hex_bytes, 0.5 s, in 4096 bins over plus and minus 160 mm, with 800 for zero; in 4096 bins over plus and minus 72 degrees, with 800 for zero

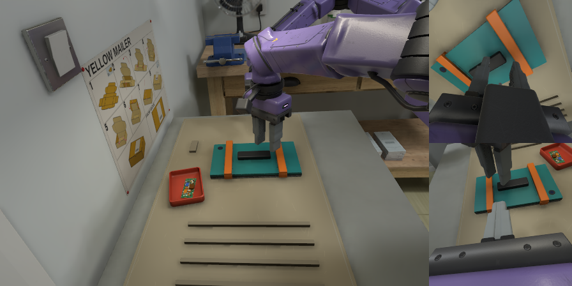R 96 359 678, -7 45 -89, -100 0 8, 0. L 87 377 562, 1 100 0, 65 -1 -76, 36. Base. Camera 449, -6 55 83, 99 10 0

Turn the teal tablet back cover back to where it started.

800800800800800800FFF71B75D86B8037FCB789EB800800800
